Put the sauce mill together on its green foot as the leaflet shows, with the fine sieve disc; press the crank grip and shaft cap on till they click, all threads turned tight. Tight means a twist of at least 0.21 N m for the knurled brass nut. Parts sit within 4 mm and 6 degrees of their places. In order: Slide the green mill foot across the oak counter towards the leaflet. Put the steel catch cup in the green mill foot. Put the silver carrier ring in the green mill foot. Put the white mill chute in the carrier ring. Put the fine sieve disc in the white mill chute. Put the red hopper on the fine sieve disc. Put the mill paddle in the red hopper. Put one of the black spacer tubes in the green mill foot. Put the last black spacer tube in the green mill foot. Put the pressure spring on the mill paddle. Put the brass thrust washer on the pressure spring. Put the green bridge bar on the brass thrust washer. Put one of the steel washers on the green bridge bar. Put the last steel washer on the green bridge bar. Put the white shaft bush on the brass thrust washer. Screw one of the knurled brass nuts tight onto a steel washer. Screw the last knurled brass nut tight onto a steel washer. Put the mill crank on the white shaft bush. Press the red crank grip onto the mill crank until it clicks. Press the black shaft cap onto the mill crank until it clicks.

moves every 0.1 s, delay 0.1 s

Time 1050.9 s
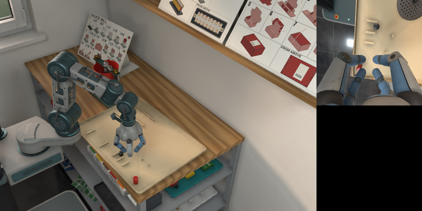C539 R472781522500600501600500503031t500475658i525500657m500525657r475500657e408687545

R514518455499513500500
R512518463499510499500
R506518480500505499500
R502516495
R500509501
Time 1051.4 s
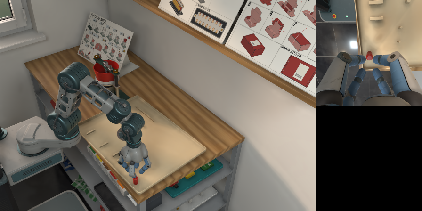C539 R477791504499600501599501485031t500475658i525500657m500525657r475500657e421691532

hold
hold
R501508502499500500500
R501517503
R501520503
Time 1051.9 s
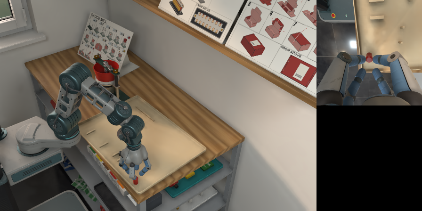C539 R477795505500600500599500486031t500475658i525500657m500525657r475500657e422691532

R501518501
R500517500
R500516500
R500513500
R500509500
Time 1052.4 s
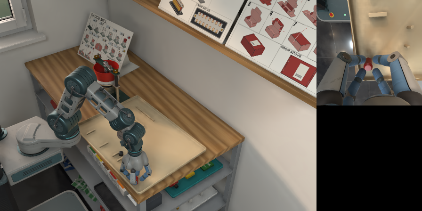C539 R478804505500600500599500486031t500475658i525500657m500525657r475500657e427694530

R499505501
hold
R500500500
hold
Rt500506499i496500500m500495500r505500500
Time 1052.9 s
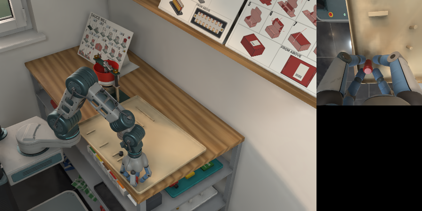C539 R478806505500600500599500486031t500475658i525500657m500525657r475500657e428695530

hold
Rt500506500i495500500m500495500
Rt500504500i495500500m500495500r505500500
Rt500504500i495500500m500495500r505500500
Rt500501500i495500500m500499500r505500500
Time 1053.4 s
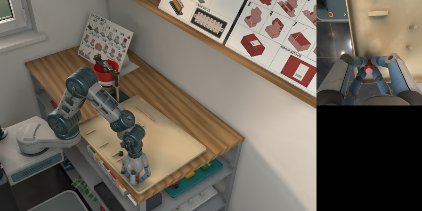C539 R478806505500600500599500486019t500482658i520500657m500520658r480500658e428695530

Ri495500500r499500500
Rt500503498i497500498m500495497r505500497
Rt500507497i493500496m500489495r509500495
Ri493500495r511500495
hold
hold
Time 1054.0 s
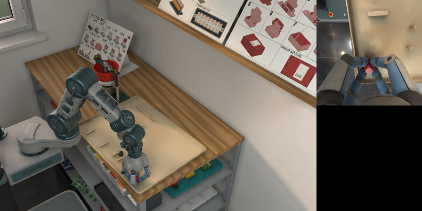C539 R478806505500600500599500486017t500483657i517500657m500519657r481500657e428695530

R500495500i493500497r509500496
R499490501
R498484507
R496481516
R493479531500499500500
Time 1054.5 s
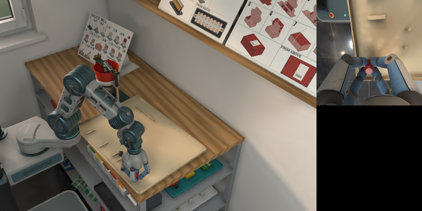C539 R477801507500600500599500486017t500483657i517500657m500519657r481500657e426693531

R489478544
R487478551500498500500
R486478551500498500500t500507497i491500496m500489496r510500496
R487479551500498500500i490500496m500488495r512500495
R487479551t500508496i489500495m500487494r513500494
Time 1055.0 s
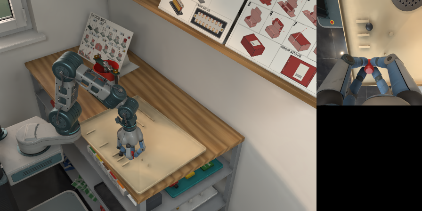C539 R471790531501600499599499488017t500483657i517500657m500518658r481500657e413688547

R487479552501498501500
R487479551501498501500
R487479551500498501500
R487479551500498501500
R487479552501498500500
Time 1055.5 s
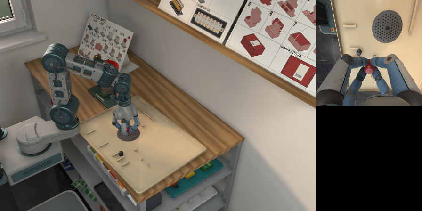C539 R464778558500600499600499491016t500483657i517500657m500518658r482500657e398686559

R487479551501498500500
R487478551500498501500
R487479551500498501500
R488479551
R488479551501498500500
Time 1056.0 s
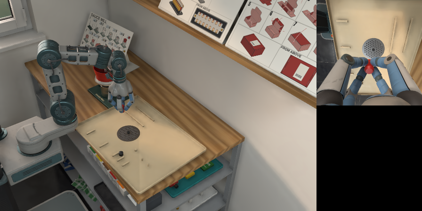C539 R457767585500600499600500495016t500483657i517500657m500518658r482500657e389686567

R487479551
R487479551500498500500
R487479551500498500500
R487479551501498500500
R488479551501498500500
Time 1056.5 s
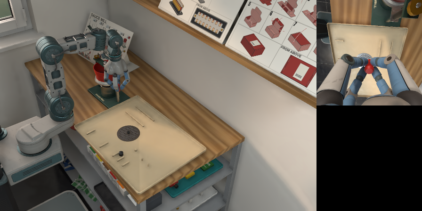C539 R450756613501600499600499498016t500483657i517500657m500518658r482500657e388686575

R488479551500498500500
R487480551500498500500
R488480549501498501500
R491485537e514504515
R495490522500499500500e514503504
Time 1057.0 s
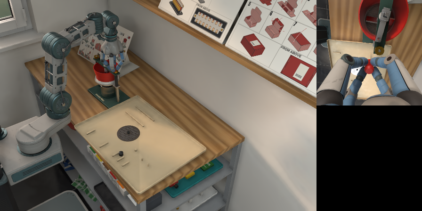C539 R443745639500600500600500501016t500483657i517500657m500518658r482500657e392688588

R498492513
R498492513
R496494516500499499500t500506497i491500496m499489495r511500495
R496495515t500505498i493500497m499490496r509500496
R497498514m499490496
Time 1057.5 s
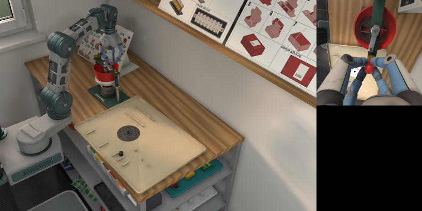C539 R441741648501600499600499502016t500483657i517500657m500518658r482500658e396689592

R496503516m499490496
R497508512m499490495
R499510505
R500508499
Rm499491495
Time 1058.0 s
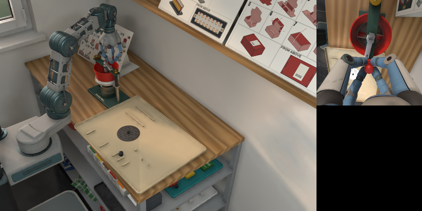C539 R440744653500600499600500502017t500483657i517500657m500518658r481500658e397691597

R500501500m499491496
Rm499491496
Rm499491496
Rm499490496
Rm499490496
Rm499490496e506500495
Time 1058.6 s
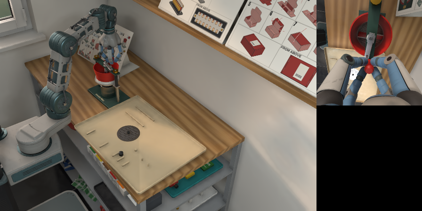C539 R440744653500600500600500502017t500483657i517500657m500518658r481500658e397691596

Rm499490495e510500493
Rt500506497i492500496m499490495e510501493
Ri491500496m499489495r510500495e509501493
R500502501501499501500m499489495e510502493
R499504499502500501500i492500496m499490495e511503491
